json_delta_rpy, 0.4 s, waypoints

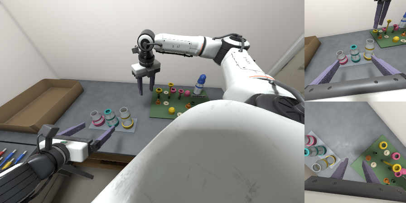R 456 -365 159, 8 -1 -100, -26 -97 -1, 56. L 458 -65 132, 48 -66 -57, -81 -59 0, 128. Base. Head -47 45. Camera 125 -59 528, 48 -51 -71, -73 -68 0

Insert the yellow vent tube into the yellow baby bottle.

{"right": {"position": {"x": -47.0, "y": -159.4, "z": 9.0}, "rotation": {"roll": -1.0, "pitch": -1.9, "yaw": -3.9}}, "left": {"position": {"x": 0.1, "y": -0.1, "z": 0.5}}, "base": {"forward": -0.2, "left": 0.0, "turn_left": 0.0}, "head": {"pan": 0.1, "tilt": 0.0}}
